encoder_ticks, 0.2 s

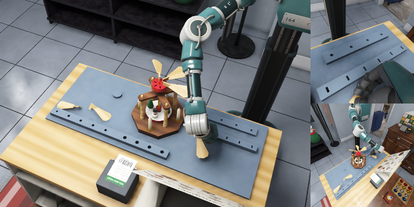R joints 77 29 -110 56 115 -83 -95, 517 -208 870, -15 -41 -90, -57 78 -26, 0, tips 15 40 124, 24 54 125, 6 55 125, -9 40 60, -21 40 55. Torso joints 797. Base. Camera 1255 -86 1948, -58 -25 -78, -40 92 1
2923,2381,793,2688,3361,1101,966,0,15,40,124,24,54,125,6,55,125,-9,40,60,-21,40,55,797,0,0,2048

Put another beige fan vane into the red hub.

2926,2374,796,2678,3362,1093,964,0,16,55,119,23,47,123,5,48,122,-10,40,58,-20,40,54,797,0,0,2048
